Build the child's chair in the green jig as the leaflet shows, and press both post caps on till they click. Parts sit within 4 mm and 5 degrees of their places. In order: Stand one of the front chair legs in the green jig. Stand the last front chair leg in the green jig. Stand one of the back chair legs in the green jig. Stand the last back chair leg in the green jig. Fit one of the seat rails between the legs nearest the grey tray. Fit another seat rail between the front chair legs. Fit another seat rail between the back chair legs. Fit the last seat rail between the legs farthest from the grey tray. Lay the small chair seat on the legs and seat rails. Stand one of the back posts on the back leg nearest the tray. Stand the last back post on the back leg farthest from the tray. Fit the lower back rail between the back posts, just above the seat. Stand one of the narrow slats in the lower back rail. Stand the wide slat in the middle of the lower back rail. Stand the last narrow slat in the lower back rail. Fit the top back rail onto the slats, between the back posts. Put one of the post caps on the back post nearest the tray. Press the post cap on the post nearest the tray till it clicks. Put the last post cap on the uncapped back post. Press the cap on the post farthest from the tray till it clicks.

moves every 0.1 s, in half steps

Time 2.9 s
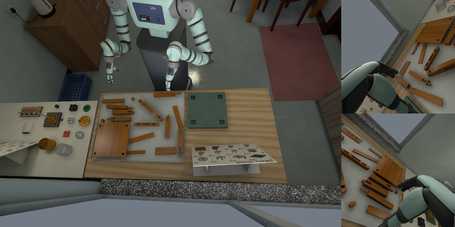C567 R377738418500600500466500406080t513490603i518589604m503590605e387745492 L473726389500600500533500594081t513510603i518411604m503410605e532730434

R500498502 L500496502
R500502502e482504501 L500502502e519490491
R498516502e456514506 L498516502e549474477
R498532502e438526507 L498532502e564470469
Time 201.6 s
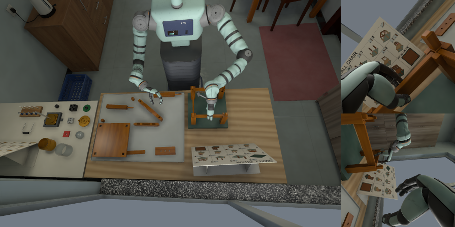C567 R448745367516566427587456479052t513507604i518572605m503572605e407764462 L529768348503600494503506600026t513481604i518443606m504443606e585722424

Lt500498500
hold
hold
Lm499500500
L499490502
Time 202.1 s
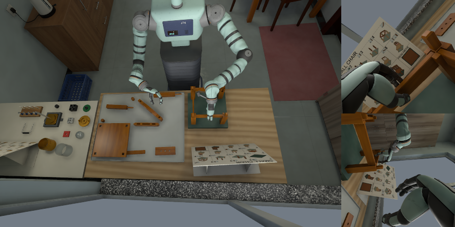C567 R448745367516566427587456479052t513507604i518572605m503572605e407764462 L529768348503600494503506600025t513480604i518441606m504442606e585722423

L499478504
L499464504
L499454504
L499456504
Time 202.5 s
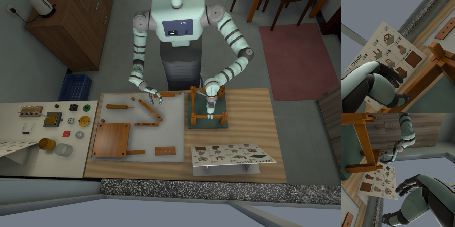C567 R448745367516566427587456479052t513507604i518572605m503572605e407764462 L529760348503600494503506600025t513479604i518441606m503442606e586719423

L499466504
L499478504
L500488502
hold
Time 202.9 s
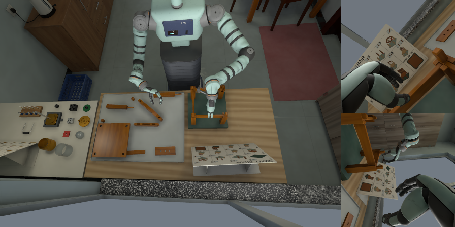C567 R448745367516566427587456479052t513507604i518572605m503572605e408764462 L529757348503600494503506600025t513480604i518441606m503442606e586717422

hold
hold
L509486510
L517472521499498502500
L531454534499496502500
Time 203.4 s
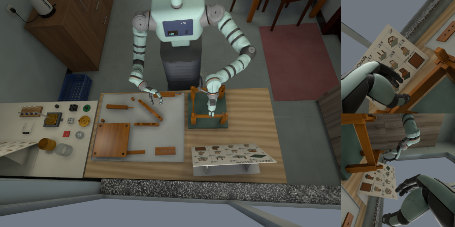C567 R448745367516566427587456479052t513507604i518572605m503572605e407764462 L531754350502600493502507600025t513479604i518441606m503442606e589715424

L543440543499494502500
L553430549497492503500
L559424552495492503500
L566424552495492503500
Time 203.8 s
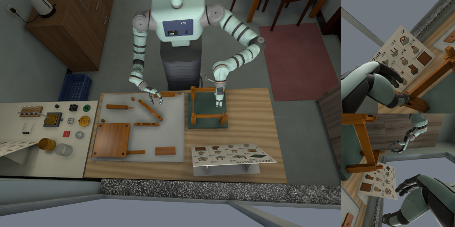C567 R448745367516566427587456479052t513507604i518572605m503572605e407764462 L542740360500599490497510599025t513479604i518441606m503442606e601707432

L571424549494492501500
L574426544494492499500
L578428541494490499500
L581430539491490498500
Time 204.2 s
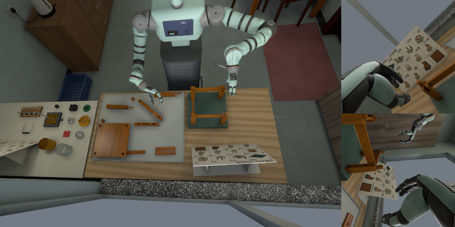C567 R448745367516566427587456479052t513507604i518572605m503572605e408764462 L558724370500599484490516598025t513479604i518441606m503442606e614694447

L584432536489492496500
L587436529488492494500
L589440522486492491500
L588450506482492486500
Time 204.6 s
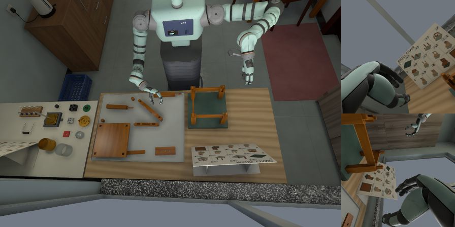C567 R448745367516566427587456479052t513507604i518572605m503572605e408764462 L575712375504597476486525596025t513479604i518441606m503442606e620679467

L580468490481494482500
L559494470483496481500
L534514459488500482500
L516520463493500487500
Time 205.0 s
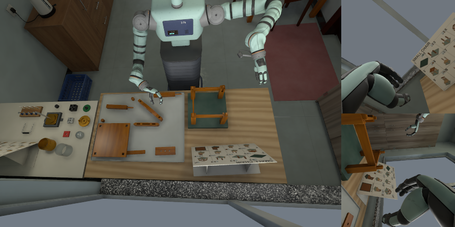C567 R448745367516566427587456479052t513507604i518572605m503572605e408763462 L591708371517592464487538591025t513479604i518441606m503442606e620678470

L509516475494500493500
L502506489
hold
L497496505500500498500
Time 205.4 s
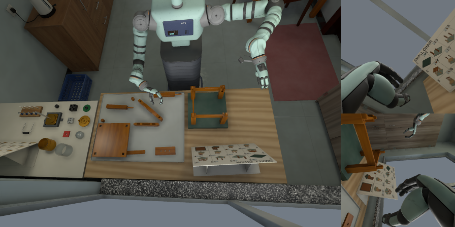C567 R448745367516566427587456479052t513507604i518572605m503572605e408764462 L593711365521590461489542590025t513479604i518441606m503442606e620681468

hold
B500499500
B503492500
B507480500
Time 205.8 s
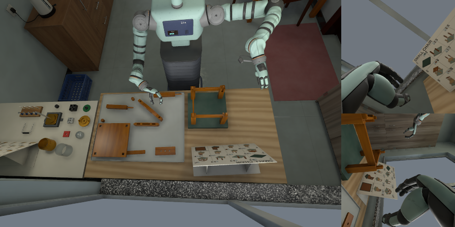C567 R447744367515566427587456479052t513507604i518572605m503572605e406764461 L593711365522590461489542590025t513479604i518441606m503442606e619681467

B512468500
B516457499
L483492498 B518449499
B519446500
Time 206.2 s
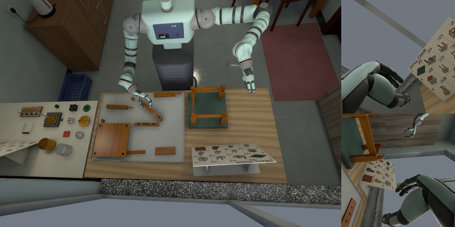C567 R427745361515566427587456478052t513507604i518572605m503572605e387763456 L573711359522589461490542590025t513479604i518441606m503442606e600682461

B519447500
B517452500
B514460500
B510472499
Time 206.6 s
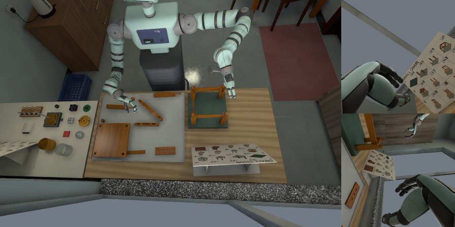C567 R407745355516566427587456479052t513507604i518572605m503572605e366764450 L552710354522589461490542590025t513479604i518441606m503442606e579681455

B506486499
hold
hold
hold
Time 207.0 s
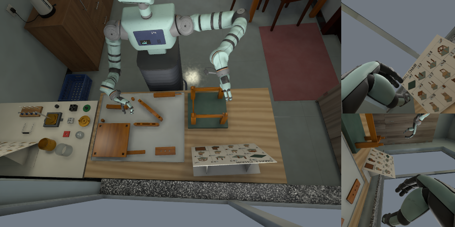C567 R403744354515566427587456479052t513507604i518572605m503572605e363764449 L548711352522589461489542590025t513479604i518441606m503442606e575681454

hold
hold
hold
hold
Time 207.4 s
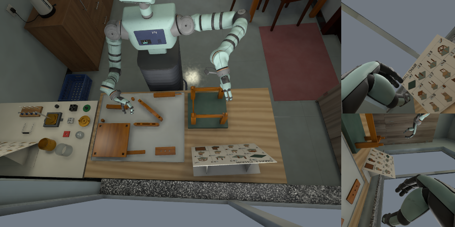C567 R402745354515566427587456478052t513507604i518572605m503572605e362764449 L547711352522589461490542590025t513479604i518441606m503442606e575681454

hold
hold
R499498502t500499500
R486506503503498503500t500496500i500504500m500504500
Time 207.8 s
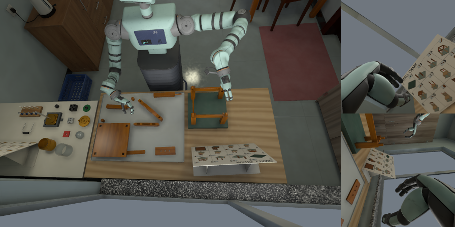C567 R403745354515566427587456479052t513507604i518572605m503572605e363764449 L548711352522589461489542590025t513479604i518441606m503442606e575681454

R472516505506494507500
R456528506511490510500
R443538510515486513500
R429548513518484516500e449474502
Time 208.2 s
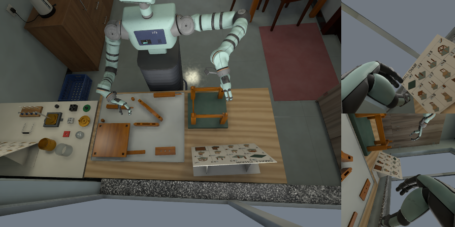C567 R394751355515573433592464482059t513504604i518575605m503576605e354760449 L548711352522589461490542590025t513479604i518441606m503442606e575681454

R421554513519482520500e451472499
R419556513522482522500e452468495
R419558513522482522500
R418558511522480522500
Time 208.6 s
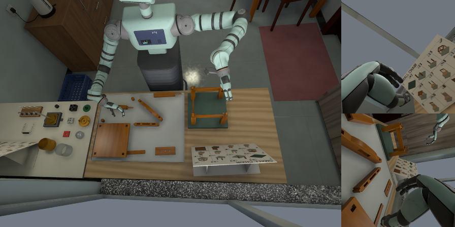C567 R376765358512584447598481491059t513503604i518575605m503576605e343754449 L548711352522589461490542590025t513479604i518441606m503442606e575681454

R420556511522480522500
R427554511521482520500
R435550511519486518500
R451548510513490513500
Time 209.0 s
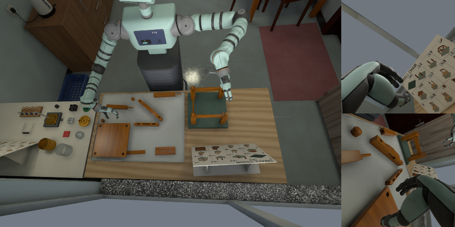C567 R359778361505592462600496504059t513503604i518575605m503576605e338747445 L548711352522589461490542590025t513479604i518441606m503442606e575681454

R471544507508494508500
R487534505503496505500
R497522503
R500512502
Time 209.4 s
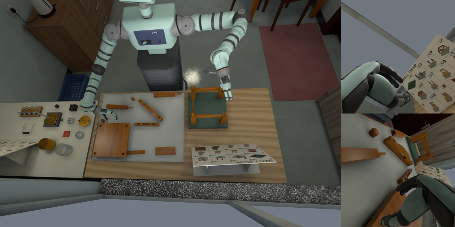C567 R355787362503594466600499507059t513503604i518575605m503576605e339747444 L548711352522589461490542590025t513479604i518441606m503442606e575681454

hold
hold
hold
R499510502
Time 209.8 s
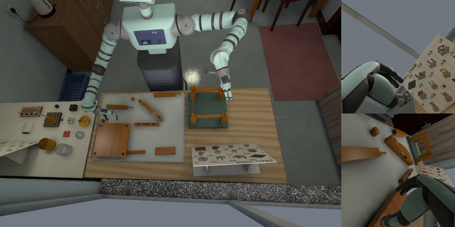C567 R355788362503594466600500507059t513503604i518575605m503576605e340747444 L548711352522589461490542590025t513479604i518441606m503442606e575681454

R499524502
R500530502499502502500
R500530500
R500524492
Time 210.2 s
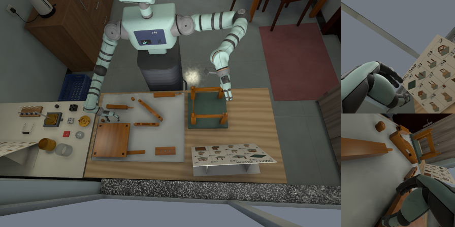C567 R355795361502594465600501506059t513503604i518575605m503576605e342749444 L548711352522589461490542590025t513479604i518441606m503442606e575681454

R498518484
R498508476
R499500469
R498496466
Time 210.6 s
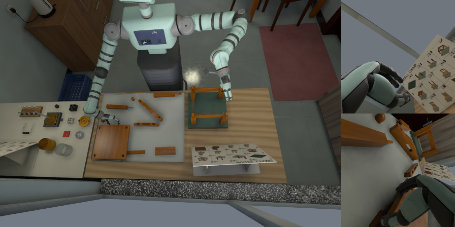C567 R355797355502594465600500507059t514503604i518575605m504576605e345746437 L548711352522589461490542590025t513479604i518441606m503442606e575681454

R498496467
R498496474t498499500m500500501
R498494484
R499484502
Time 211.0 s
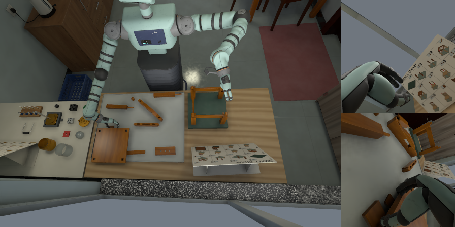C567 R355796350502594465600500507060t513503604i518575605m504576606e349742429 L548711352522589461490542590025t513479604i518441606m503442606e575681454

R500472518t498500500
R502458524
R501448520t500501500
R499454515
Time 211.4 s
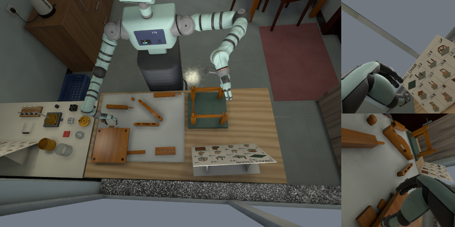C567 R355787354501594465600501506060t512503604i518576605m504576606e344744436 L548711352522589461490542590025t513479604i518441606m503442606e575681454

R500468508t501500500
R499482504
R500492502
hold
hold
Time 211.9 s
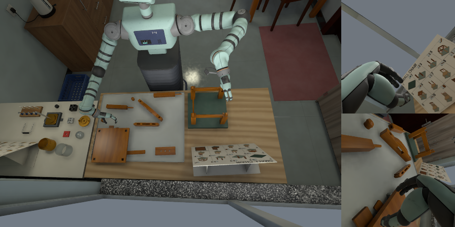C567 R355784354501594465600501506060t513503604i518576605m504576606e342743437 L548711352522589461490542590025t513479604i518441606m503442606e575681454

B500496500
B501484501
B502469502
B503457503
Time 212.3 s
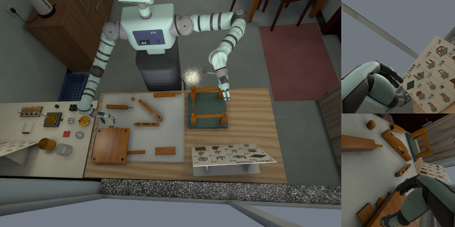C567 R350784354501594465600502507060t513503604i518576605m504576606e335743436 L544712352521590461489542590025t513479604i518441606m503442606e568681454

B503451503
B503452502
B502460502
B502473502
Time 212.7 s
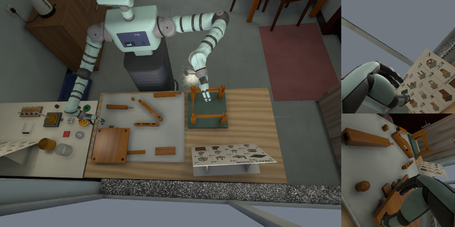C567 R327785353503594465600500507060t513503604i518576605m504576606e315743435 L519710353523589461489542590025t513479604i518441606m503442606e548681455

hold
hold
hold
hold
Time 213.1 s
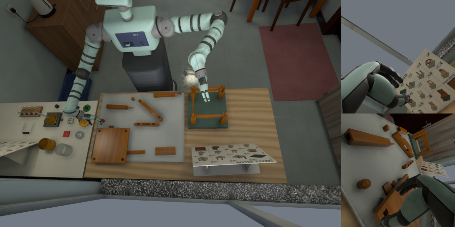C567 R328784353501594465600501508060t513503604i518576605m504576606e313743435 L521711353522590462488542590025t513479604i518441606m503442606e546681456

hold
hold
hold
hold
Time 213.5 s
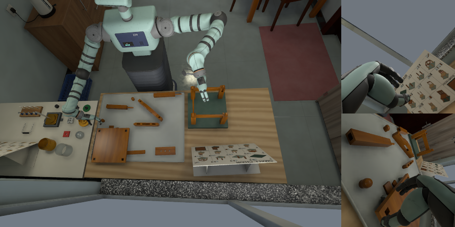C567 R326785353502594465600501508060t513503604i518576605m504576606e313743435 L519710353523589461489542590025t513479604i518441606m503442606e546681455

hold
R515496503501502496500t500503500i500497500m500497500
R529500502504502491500t500509500i500492500m500491500
R545502498505504485500t500512500i500489500m500488499
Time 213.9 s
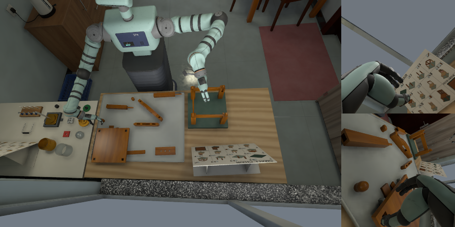C567 R330785353505594467600497507054t513506604i518573605m504573606e314744435 L520711353522589461488542590025t513479604i518441606m503442606e546681455

R559502497505506478500t500512500i500488500m500488499
R569504499506508474500t500511500i500488500m500487500
R572506500507508476500t500510500i500488500m500488500
R558514501506506480500t500510500i500488500m500489500
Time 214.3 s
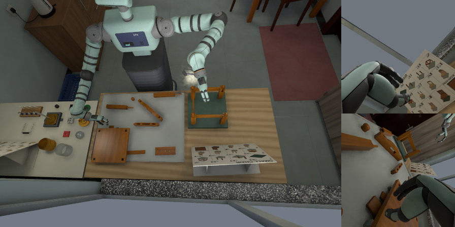C567 R345786352519594471598480500026t513519605i518558606m504558606e319748434 L520711353523589461488542590025t513479604i518441606m503442606e546681455

R537524500503504487500t500510500i500494500m500494500
R516526500503502493500t500504500i500496500m500496500
R503520503t500504500
R499510504t500506498i500494498m500497499
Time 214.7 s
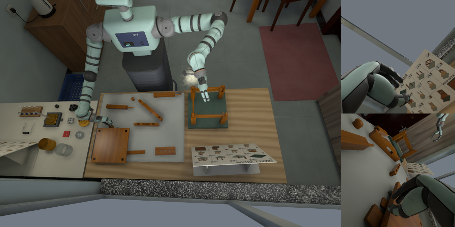C567 R350792352525593473596474498011t513527605i518551606m504551605e323750433 L520711353522589461488542590025t513479604i518441606m503442606e546681455

Rt500502500i500499500m500499500
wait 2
Ri500501500
hold
R496496501
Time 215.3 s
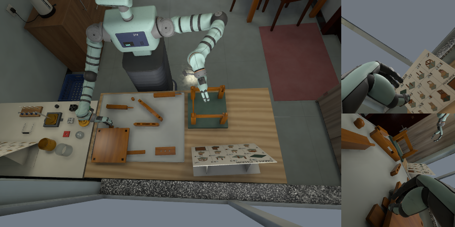C567 R350792352525593473597474498008t513529605i518550605m504550605e323750433 L520711353522589461488542590025t513479604i518441606m503442606e546681455

hold
hold
hold
R498510502
R498522502498500498500
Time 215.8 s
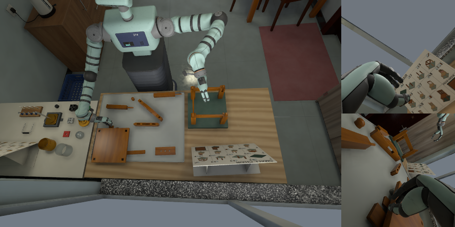C567 R350794352525593473597474498009t513528605i518550605m504550605e324750433 L520711353522589461488542590025t513479604i518441606m503442606e546681455

R498526502
R498526502
R498520502
R498514502
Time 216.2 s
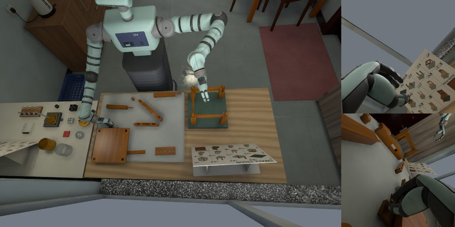C567 R350799352525592472596473498009t513528605i518550605m504550605e326750432 L520711353522589461488542590025t513479604i518441606m503442606e546681455

hold
hold
R500502502500498500500t501497501
Rt502497501
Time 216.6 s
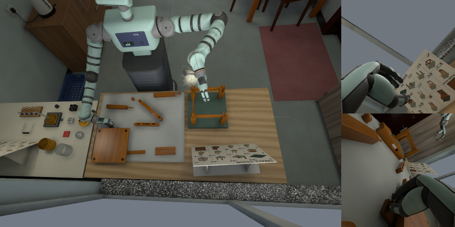C567 R350800352525592471596473499006t512531604i518550605m504550605e326750432 L520711353522589461488542590025t513479604i518441606m503442606e546681455

Rt502496501
hold
R499504504t502495501
R499504515
R501506524502502502500t503495501
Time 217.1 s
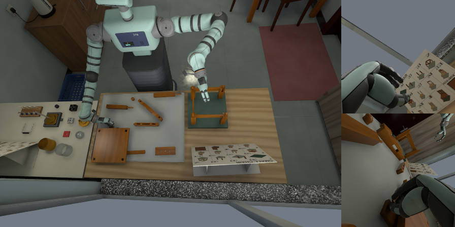C567 R350800354525593471596474499006t510531604i518550605m504550605e326751433 L520711353522589461488542590025t513479604i518441606m503442606e546681455

R502506534t504494501
R501506541t505494502
R501504543t506493502
R501504543t507493502
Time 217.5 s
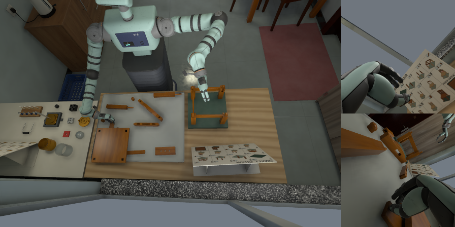C567 R350800361524593472597475498007t510530604i518550605m504550605e323756442 L520711353522589461488542590025t513479604i518441606m503442606e546681455

R499506543
R499506543t508493502
R501506541
R501506541t508493502
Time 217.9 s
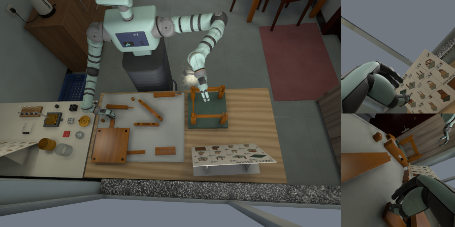C567 R351800370524593471597475498008t511529604i518550605m504550605e320759451 L520711353522589461488542590025t513479604i518441606m503442606e546681455

R501506543t508493502
R501506541t509493502
R499502533t503498501
R500496527t496503499
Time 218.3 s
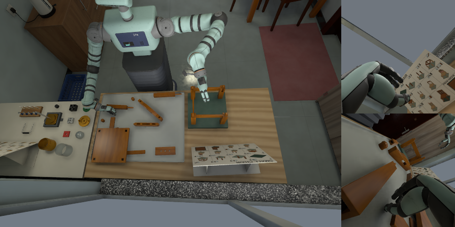C567 R351801378524593472597474498013t518524606i518550605m504550605e318761459 L520711353522589461488542590025t513479604i518441606m503442606e546681455

R502482516t495505499
R501466506t495504499
R500452500
R498444500
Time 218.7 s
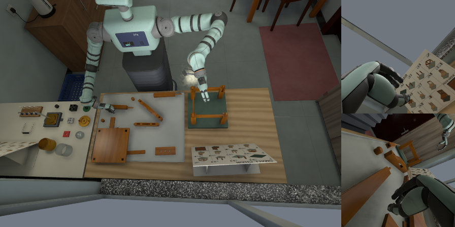C567 R351795379524593472597474498009t513528605i518550605m504550605e315760461 L520711353522589461488542590025t513479604i518441606m503442606e546681455

R498454502e489490496
R498466502e495496495
R500482502
R500494502
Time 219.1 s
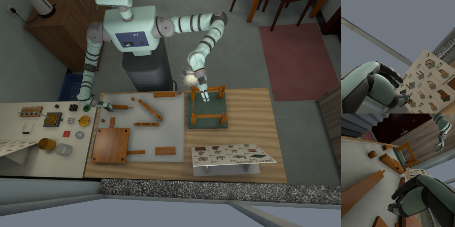C567 R351788379524593472597474498009t513528605i518550605m504550605e313759460 L520711353522589461488542590025t513479604i518441606m503442606e546681455

hold
hold
R497496488505498503500
R497496470510498508500
R497496451516500515500
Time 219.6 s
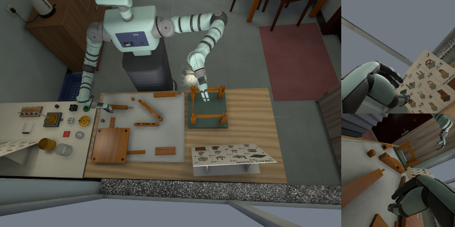C567 R351787375522595476597477498009t513528605i518550605m504550605e313757455 L520711353523589461488542590025t513479604i518441606m503442606e546681455

R496496435521498520500
R493496424525498521500
R493498424526498523500
R495506442519498520500
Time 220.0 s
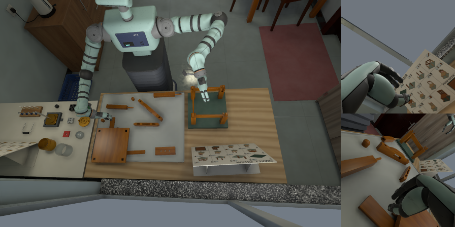C567 R349788360507600495600493497009t513528605i518550605m504550605e318745432 L520711353523589461488542590025t513479604i518441606m503442606e546681455

R498516464511500514500
R498522484504500507500
R498520498
R499510504
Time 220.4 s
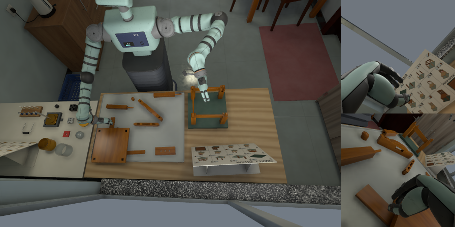C567 R349793355501600500600499498009t513528605i518550605m504550605e324741424 L520711353522589461488542590025t513479604i518441606m503442606e546681455

hold
hold
hold
R500510502
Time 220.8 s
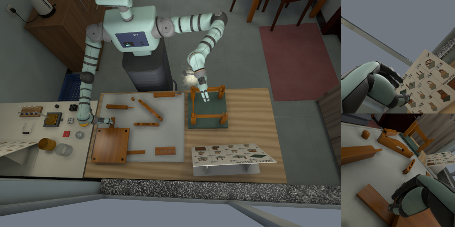C567 R349794355501600500600499497009t513528605i518550605m504550605e324741424 L520711353522589461488542590025t513479604i518441606m503442606e546681455

R498522502500500502500
R498524502
R500524502
R500520502498502500500
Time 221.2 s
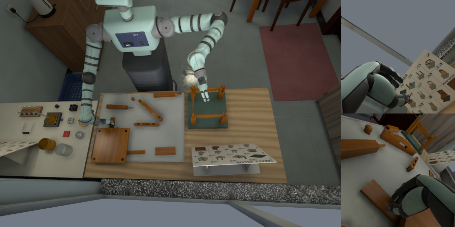C567 R349800355500600500600500497009t513528605i518550605m504550605e327742423 L520711353522589461488542590025t513479604i518441606m503442606e546681455

R500512502
R500504502
hold
hold
hold
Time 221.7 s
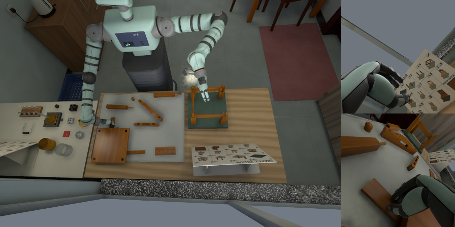C567 R349800355500600499600500497009t513528605i518550605m504550605e327742423 L520711353522589461488542590025t513479604i518441606m503442606e546681455

R501506514502500500500
R504506526502498500500t499501500
R506506534
R508506535t502501500
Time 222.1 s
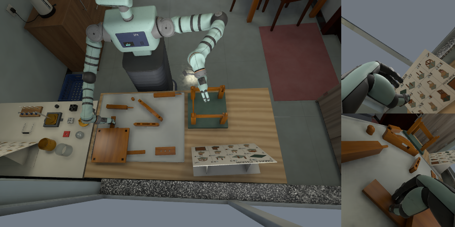C567 R350801358499600500600501498009t510528605i518550605m504550605e325745427 L520711353522589461488542590025t513479604i518441606m503442606e546681455

R507506529t503501500
R503504524t504501500m499501500
R502490516
R499474506t504501500
